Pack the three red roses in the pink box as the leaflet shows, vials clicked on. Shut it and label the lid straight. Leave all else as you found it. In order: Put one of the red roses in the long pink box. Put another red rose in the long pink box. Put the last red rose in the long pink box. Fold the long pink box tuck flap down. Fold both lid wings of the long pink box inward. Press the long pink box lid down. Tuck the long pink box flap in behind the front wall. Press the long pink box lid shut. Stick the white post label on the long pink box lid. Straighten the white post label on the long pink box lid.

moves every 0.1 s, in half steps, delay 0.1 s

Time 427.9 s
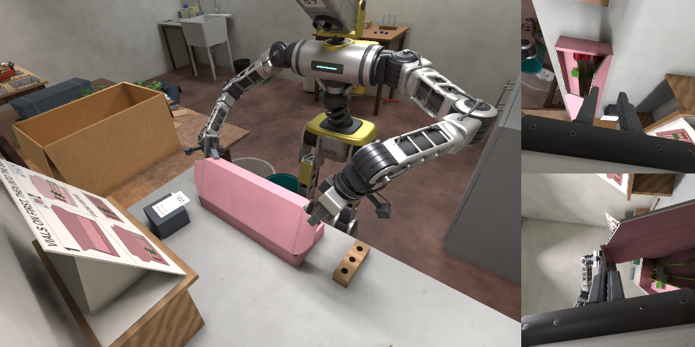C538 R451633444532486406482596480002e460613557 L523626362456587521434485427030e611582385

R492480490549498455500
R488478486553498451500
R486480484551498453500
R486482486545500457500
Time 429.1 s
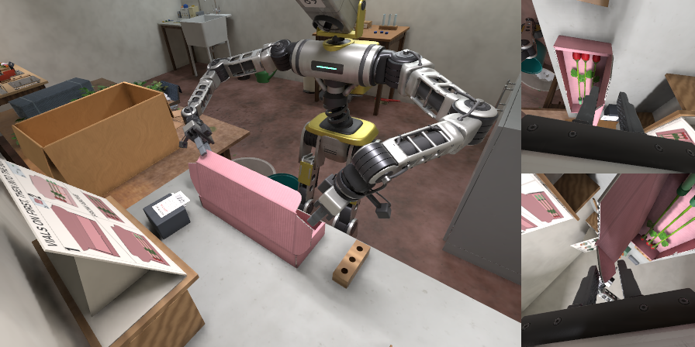C538 R446626439537527411537584541030e450592554 L523626362456587521434485427030e611582385

hold
R500498506
R496496514
R489492528
R483488536498502500500
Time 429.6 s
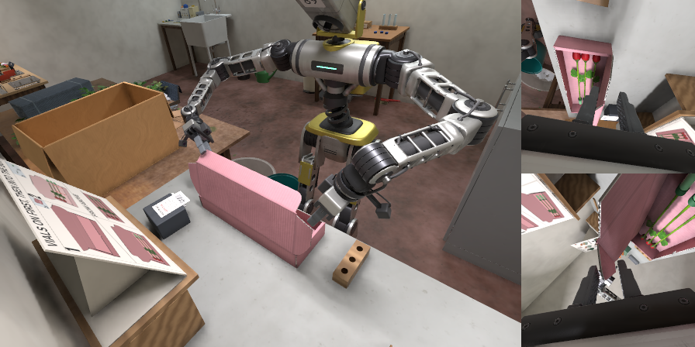C538 R445624444536527411537584541030e451591556 L523626362456587521434485427030e611582385

R473482535494508502500
R465478525490516502500
R454474505482530502500
R444472489478542501500
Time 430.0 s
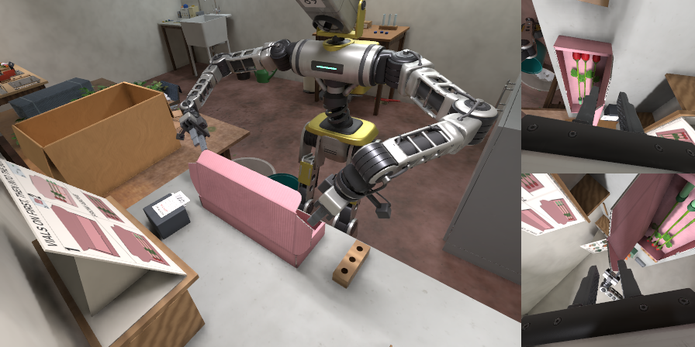C538 R437620447524520405540587528030e454589563 L523626362456587521434485427030e611582385

R441474478482550500500
R441474476486552498500
R444480481498552494500
R450486485510550488500
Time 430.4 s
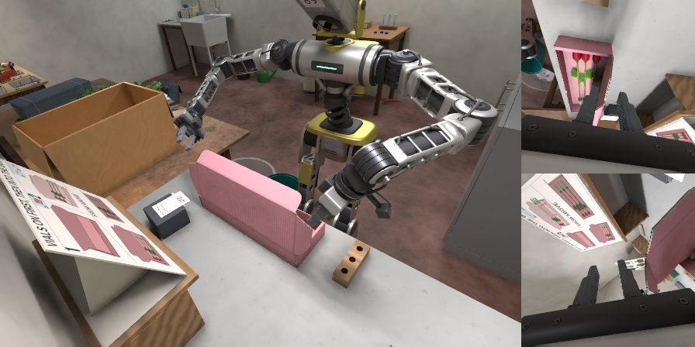C538 R425615443486511402548588503030e455594564 L523626362456587521434485427030e611582385

R464488491520536487500e490490486
R478494497524524487500e484466484
R484502502528516485500e486464488
R490506504532508483500e486466484
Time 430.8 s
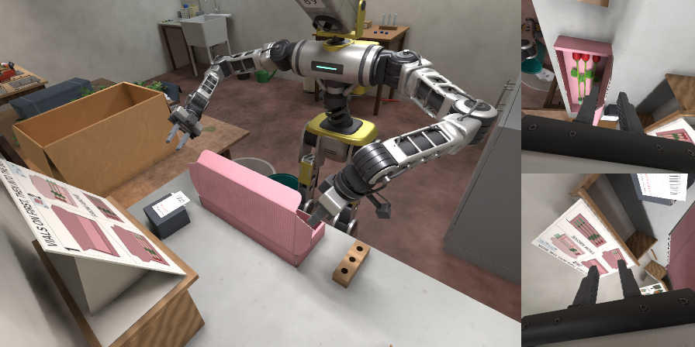C538 R418613442468531411558581507030e453589561 L523626362456587521434485427030e611582385

R498512506537500481500
R504514508539494479500
R512520508545484475500
R518526510549476471500
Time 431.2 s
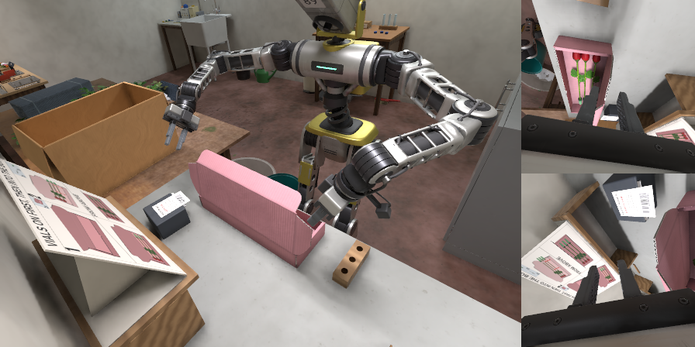C538 R419616444479561424568565533030e450584555 L523626362456587521434485427030e611582385

R524530515549470467500
R526532517547468465500
R524530517539470467500
R520526513529476473500
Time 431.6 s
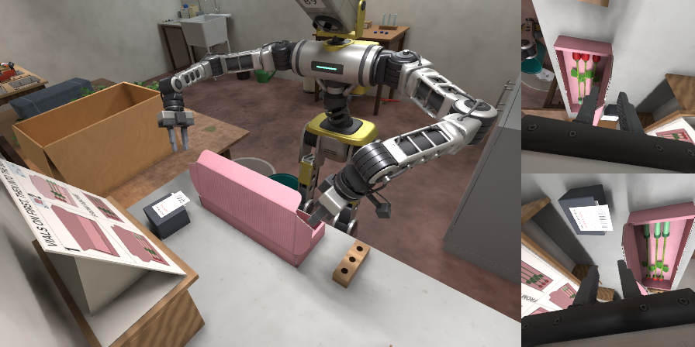C538 R424623447513584448569530566030e446584541 L523626362456587521434485427030e611582385

R514520510519484480500
R508512506510492488500
hold
R500502502502500498500
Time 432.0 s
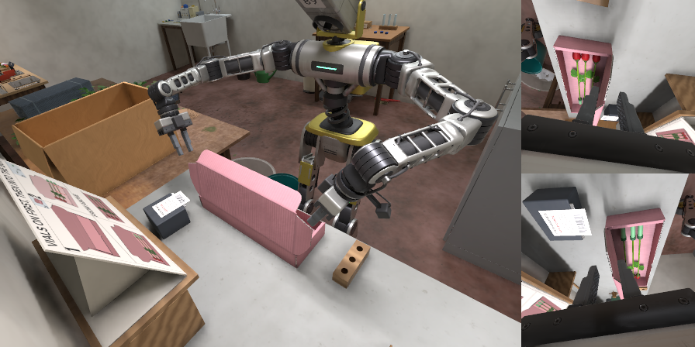C538 R426626448525587457566517573030e446585535 L523626362456587521434485427030e611582385

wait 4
R500500498
hold
hold
R500504498 L498504500
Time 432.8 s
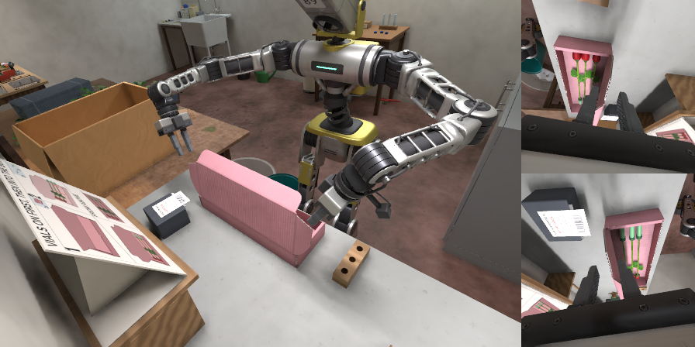C538 R426626448526587458566516574030e446585535 L523626362456587521434485427030e611582385

R502510494 L494510502
R506520490 L490520504500500502500
R508528486 L486530504
R508534484 L484534506498498500500
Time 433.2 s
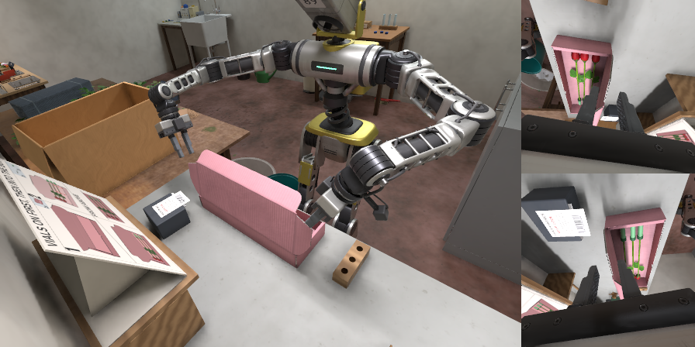C538 R427629447526587458566516574030e446586533 L522629363456587521434484427030e609584385

R508536482 L482536508498498500500
R510534484 L482534508
R508528486 L486528506
R504518490 L490520504
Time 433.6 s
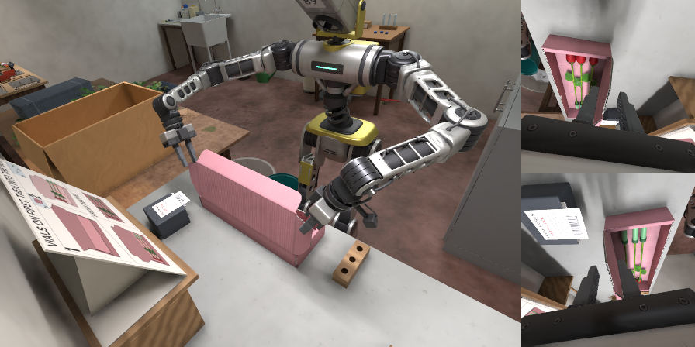C538 R429637443526587458566516574030e446589531 L518637364455587520434484426030e607587385

R504512494500500502470 L494510504500500500470
L498504502
hold
hold
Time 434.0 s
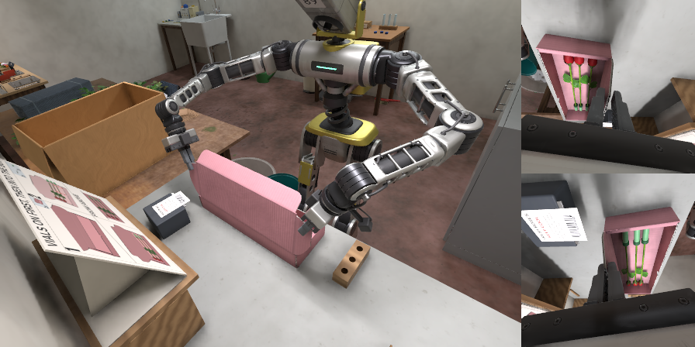C538 R430639442525587458566517574002e446590530 L517639364456587520434484426002e606588385

hold
R500498502498506498500 L500500500500494502500
R502500502496514498500e499494520 L502500502502484504500
R506500504494528496500 L504502506502472506500
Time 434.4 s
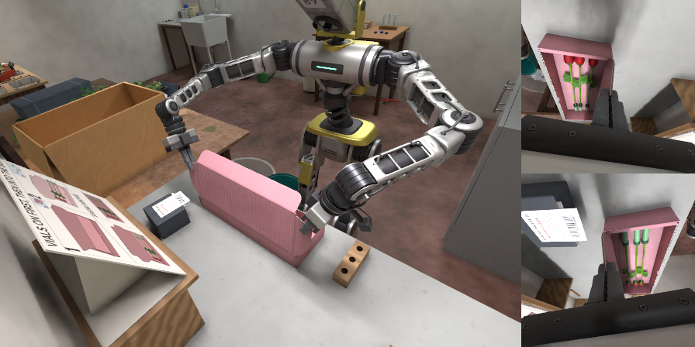C538 R430639442524587457568517571002e446590532 L517639365454587519437484424002e608588385

R510500506492540494500 L506502510504460508500
R514502510490550494500 L510504514504450510500
R516504510488556496500 L510506516502444512500
R518506512484558496500 L510508518502442516500
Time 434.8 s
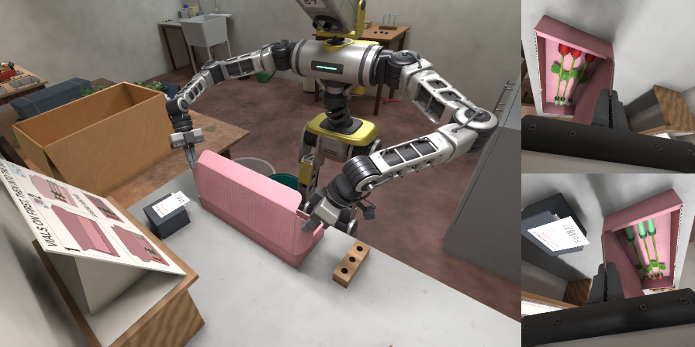C538 R432639444510583446588519544002e448589544 L518639367445583503466482408002e619588387

R520508513482558496500 L511510522502442518500
R522508511480558495500 L509510522501442520500
R522510511480556495500 L507510522503444520500
R522510509478556493500 L505512522503446520500
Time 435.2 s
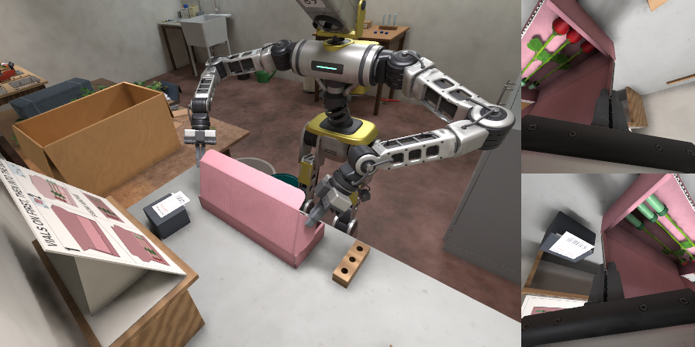C538 R436641446484574435598520499002e450590554 L520641372437574477513480403002e627591389

R522512507476556493500e510534508 L503512522503446524500
R520512503474554491500e510546496 L501514520505444526500
R518512500474554491500 L499512520507444526500e476550507
R518514500474552491500 L500514518505450526500e470548509
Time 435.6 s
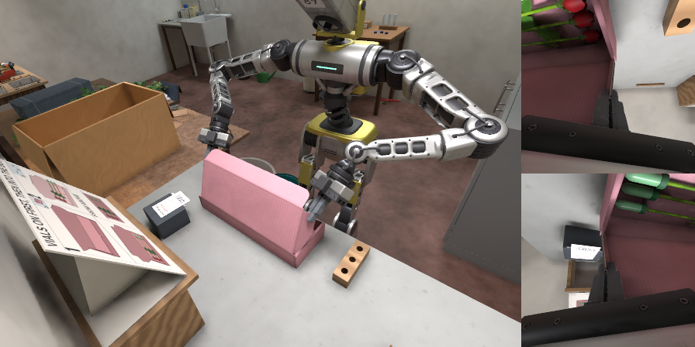C538 R441643448459563434589511456002e452599554 L521643377439563451555489417002e625601391

R518514502472546493500 L500514518503456528500
R516516504474532497500 L504518516499466526500
R514520506476520505500 L506520514493478524500
R514522510476510511500 L510524514485490522500
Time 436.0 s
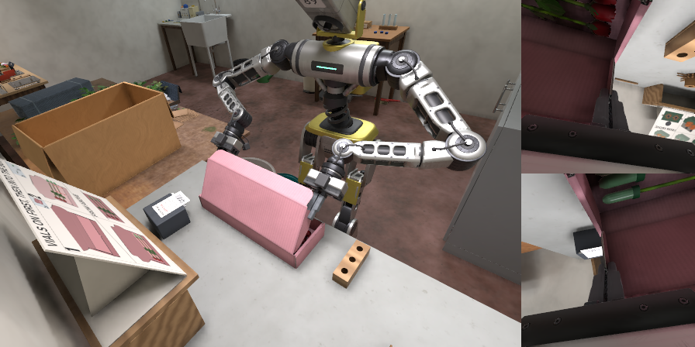C538 R445646449441550437572497430002e456609551 L522646380444550434578503437002e621612395

R512526514480502517500 L512526514480498517500
R510528514481498520500 L512528512478502515500
R510528512481498522500 L512528510476504515500
R508528512481496522500 L512530508476504515500
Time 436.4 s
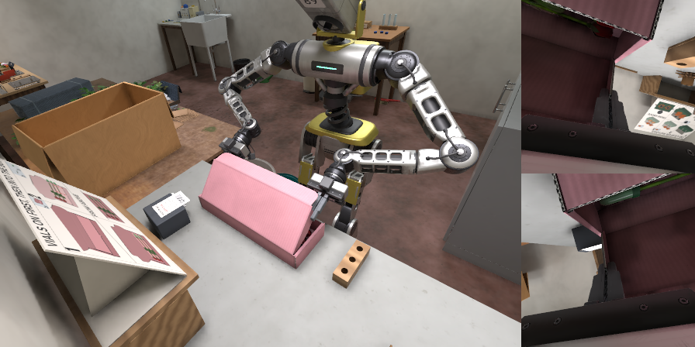C538 R447650452434529431571495430002e461615555 L524650383439529427578505437002e625619400

R508528512483496522500 L510530508478504515500e502522518
R506528510485498520500 L508528506480502513500
R506524506486498516500e512520492 L506524506482502512500
R504518504490498512500 L506518504488500508500
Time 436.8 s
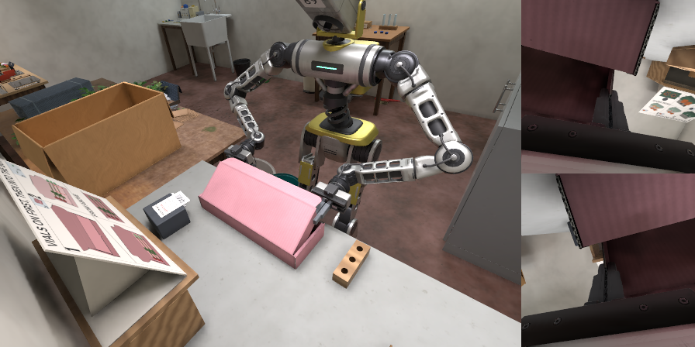C538 R449656454433508426574498433002e465621555 L526656385434508425575502434002e625624404

R504512502496500506500 L504512504494500504520
R502508502498500502500
L500502498500500500500
hold
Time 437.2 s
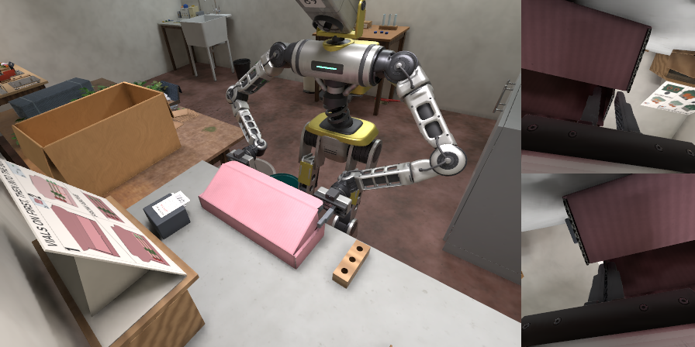C538 R450658454433501426574498433002e466622555 L527658386434502425575502434022e624625405

hold
L500500500
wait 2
L508502508
L518502518
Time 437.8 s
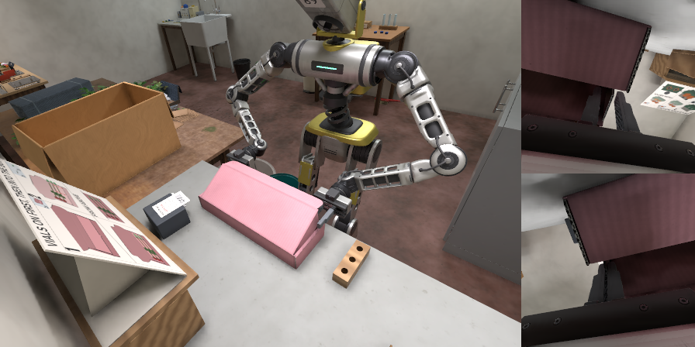C538 R450658454433501426574498433002e466622555 L527658386434502425575502434022e625625406

L531502531
L547502535
L561500524
L564494504502498498500e546466493
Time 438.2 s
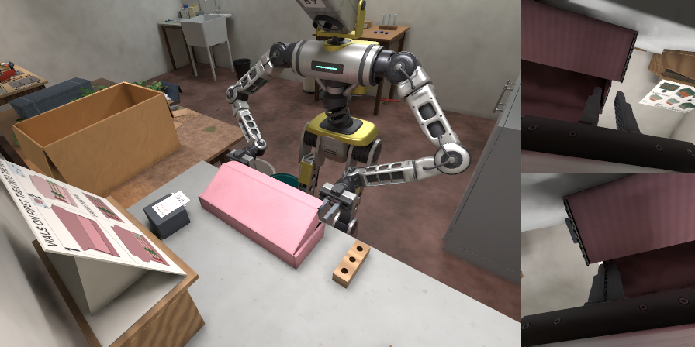C538 R450658454433501426574498433002e466622555 L536659393434502425575502434022e632624408

L545472479508496492500
L517450458514494486500
L485436450521492479500
L461428451525492473500
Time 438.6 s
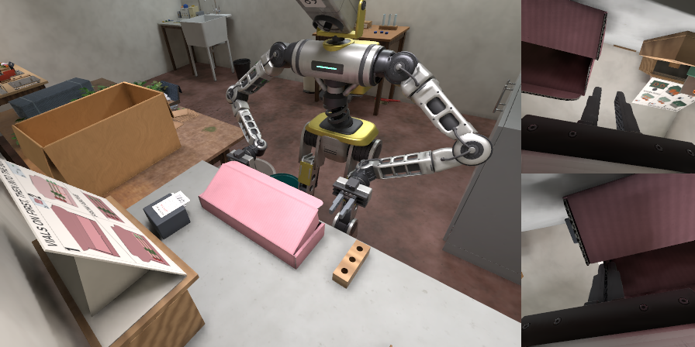C538 R450658454433501426574498433002e466622555 L543651387437514423578501437022e638613403

L447434461525496471500
L441446472525500469540e443472458
L428458484529506465540
L418470496533514463540
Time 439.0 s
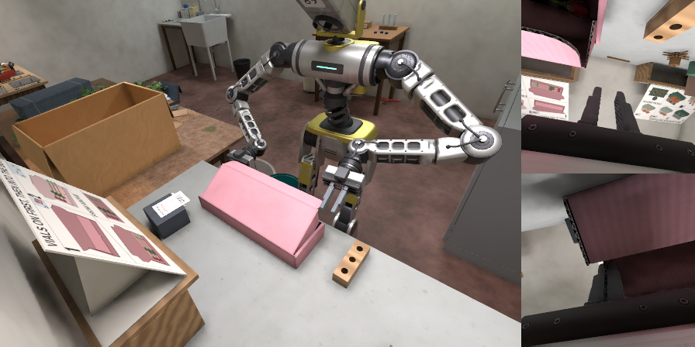C538 R450658454433501426574498433002e466622555 L531637379445542427578495438049e626606394

R500502500 L408486514535526463540
L399498527535538465536
L397510537535548471500
L399520545535554479500
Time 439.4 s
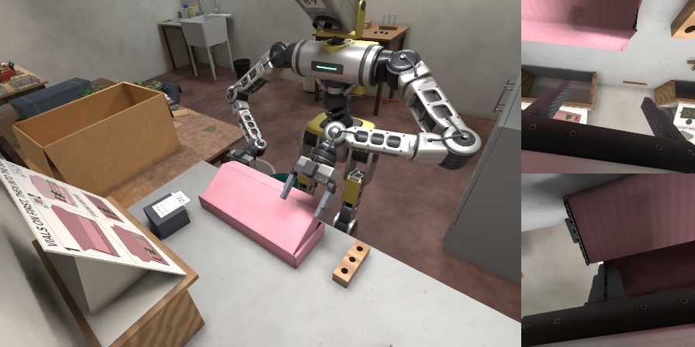C538 R450658454433501426574498433002e466623555 L509634382447572455560494420110e606601388

L407528552534556483500e424486500
L413532552534558487500
L421536552536556491500
L427538552538552495500
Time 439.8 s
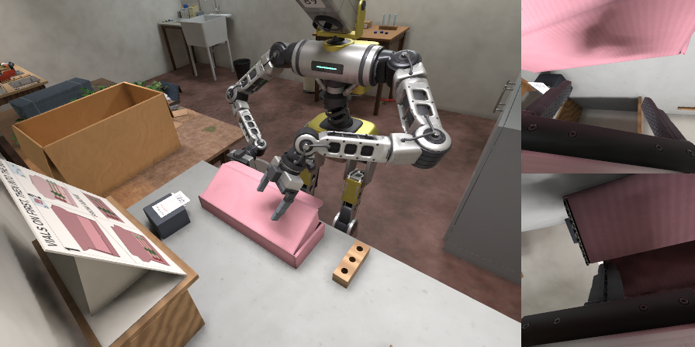C538 R450658454433501426574498433002e466622555 L489640393447585499521512403110e587600390

L439538548540544497500
L449534543538536497500
L461534533532526499500
L473538523524518501500
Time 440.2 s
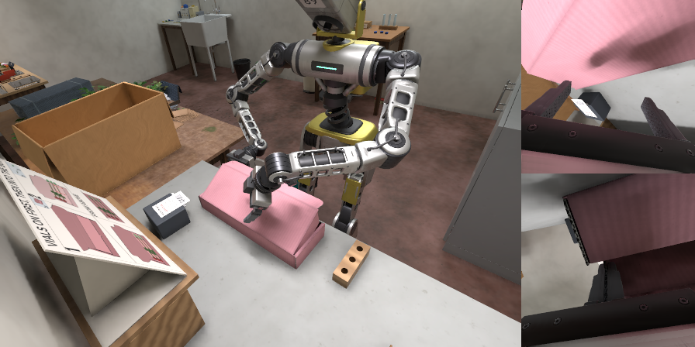C538 R450658454433501426574498433002e466622555 L475647403455580540491541409110e568604400

L488544514514510500500
L498546508506502500500
L504542504
L504534502
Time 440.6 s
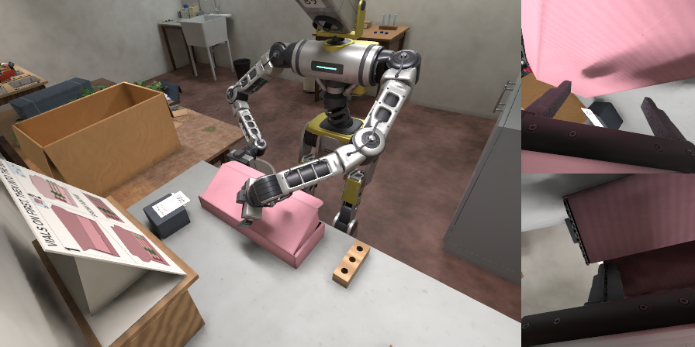C538 R450658454433501426574498433002e466622555 L473657406458575551485550414110e563607405

L504522502
R500502500502500498520 L504514502
hold
hold
